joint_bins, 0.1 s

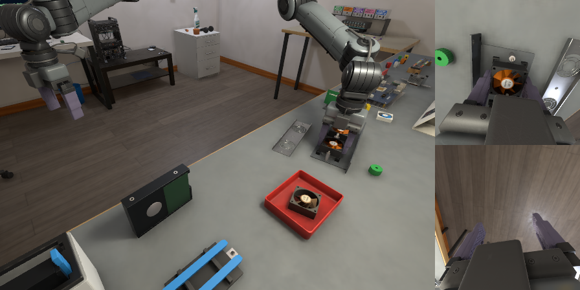R joints 25 -4 -9 60 1 -85 9, 562 -152 145, 0 0 -100, 0 -100 0, 94. L joints -14 3 52 80 -39 -70 -21, 201 524 36, 0 0 -100, -13 -99 0, 59. Torso joints 746. Base. Camera 838 473 439, -70 -38 -61, -48 88 1

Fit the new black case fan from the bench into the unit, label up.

128 128 128 128 128 128 128 255 128 129 126 125 130 130 128 125 128 128 128 128
